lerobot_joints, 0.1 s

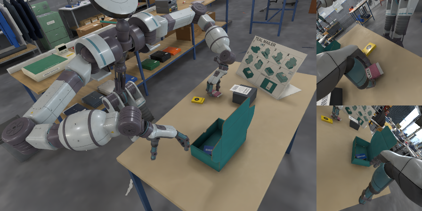R joints 73 72 -51 120 86 -58 -21, 609 -283 993, 8 -5 -100, 50 87 0, 119, tips 21 -14 152, 30 130 153, 6 130 155. L joints 98 87 -106 115 118 -54 -89, 421 400 820, -1 0 -100, 14 99 0, 49, tips 21 -19 153, 30 -88 154, 6 -89 154. Torso joints 476. Base. Camera 1049 -662 1673, -61 52 -60, 73 67 -17
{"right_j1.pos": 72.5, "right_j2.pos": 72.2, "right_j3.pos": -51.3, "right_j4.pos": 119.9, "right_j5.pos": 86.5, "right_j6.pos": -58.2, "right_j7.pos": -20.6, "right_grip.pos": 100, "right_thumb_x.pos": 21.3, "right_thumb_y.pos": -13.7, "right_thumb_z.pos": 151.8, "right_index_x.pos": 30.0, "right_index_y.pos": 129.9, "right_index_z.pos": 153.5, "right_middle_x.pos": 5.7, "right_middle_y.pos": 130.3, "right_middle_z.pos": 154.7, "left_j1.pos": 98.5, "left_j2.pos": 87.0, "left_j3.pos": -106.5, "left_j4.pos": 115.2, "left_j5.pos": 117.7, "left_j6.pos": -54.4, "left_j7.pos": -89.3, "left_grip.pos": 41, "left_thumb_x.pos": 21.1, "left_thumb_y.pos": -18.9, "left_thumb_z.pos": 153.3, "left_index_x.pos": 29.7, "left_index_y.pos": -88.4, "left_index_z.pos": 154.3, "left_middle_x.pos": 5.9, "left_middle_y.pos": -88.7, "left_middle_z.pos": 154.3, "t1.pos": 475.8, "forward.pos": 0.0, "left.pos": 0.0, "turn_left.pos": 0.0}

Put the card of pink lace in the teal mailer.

{"right_j1.pos": 72.5, "right_j2.pos": 72.4, "right_j3.pos": -51.3, "right_j4.pos": 120.0, "right_j5.pos": 86.5, "right_j6.pos": -58.2, "right_j7.pos": -20.6, "right_grip.pos": 100, "right_thumb_x.pos": 21.4, "right_thumb_y.pos": -13.8, "right_thumb_z.pos": 151.9, "right_index_x.pos": 30.0, "right_index_y.pos": 130.1, "right_index_z.pos": 153.4, "right_middle_x.pos": 5.6, "right_middle_y.pos": 129.9, "right_middle_z.pos": 154.7, "left_j1.pos": 99.2, "left_j2.pos": 88.3, "left_j3.pos": -104.9, "left_j4.pos": 116.4, "left_j5.pos": 118.6, "left_j6.pos": -56.3, "left_j7.pos": -88.8, "left_grip.pos": 29, "left_thumb_x.pos": 22.1, "left_thumb_y.pos": -35.5, "left_thumb_z.pos": 151.4, "left_index_x.pos": 29.6, "left_index_y.pos": -80.1, "left_index_z.pos": 152.6, "left_middle_x.pos": 6.0, "left_middle_y.pos": -84.4, "left_middle_z.pos": 153.4, "t1.pos": 475.6, "forward.pos": 0.0, "left.pos": 0.0, "turn_left.pos": 0.0}
